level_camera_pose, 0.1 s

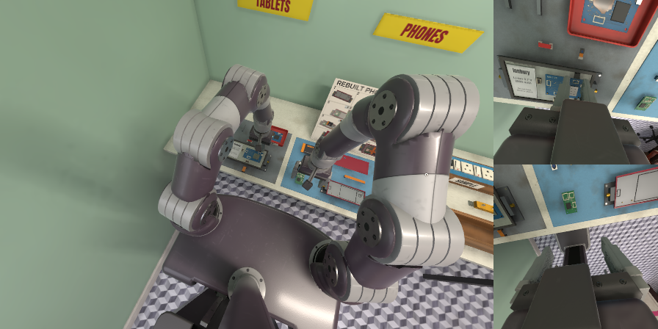R 229 677 273, 0 100 0, 93 0 -36, 94. L 63 778 477, 0 100 0, 93 0 -37, 24. Camera 842, 0 90 44, 100 0 0
R557669318500600500593500464094 L516695369500600500593500463024

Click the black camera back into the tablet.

L520696378500600501593500463024
